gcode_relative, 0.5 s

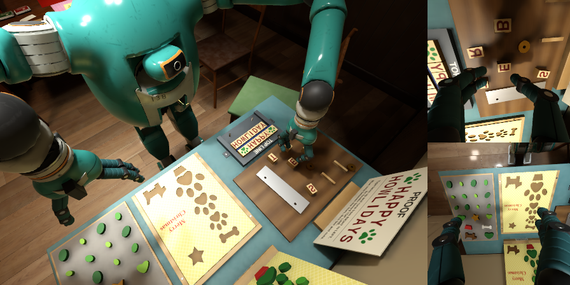R 372 -289 265, 0 0 -100, 0 100 0, 126, tips 0 -75 146, 12 74 147, -12 74 147. L 517 205 77, 10 -2 -99, 99 -12 10, 41, tips 0 29 146, 12 -28 147, -12 -29 147. Base. Camera 617 -188 664, -43 32 -85, 63 78 -3

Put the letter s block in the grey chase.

T2 G91 G1 X89.5 Y-21.5 Z-4.9 A0.7 B5.0 C-3.9 S41.0
